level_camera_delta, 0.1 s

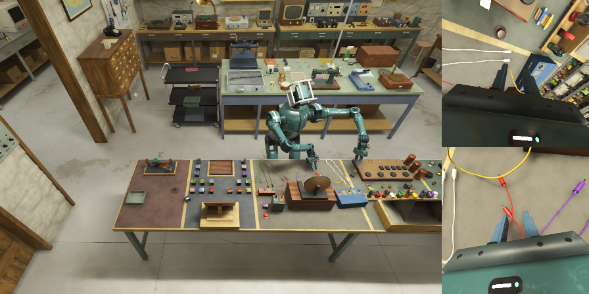R 823 1645 1354, 26 76 -59, -91 0 -41, 31. L 1142 1517 1317, -7 90 -43, 23 -40 -89, 31. Base. Camera 2500, -1 71 71, 100 2 0

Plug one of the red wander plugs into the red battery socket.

R507507496500485500500 L500500500 B500500500
